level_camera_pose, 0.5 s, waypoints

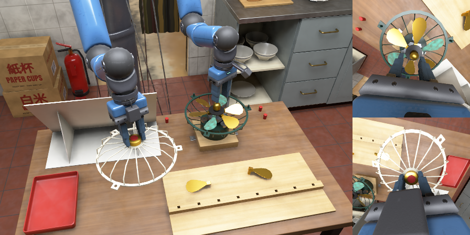R -124 633 625, 9 98 -16, -86 -1 -51, 37. L 151 703 902, 0 100 -1, -76 -1 -64, 40. Base. Camera 901, -1 67 75, 100 1 0
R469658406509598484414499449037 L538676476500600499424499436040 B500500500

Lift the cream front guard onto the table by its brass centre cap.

R457692392508599485414499449027 L535679474499600500413499452040
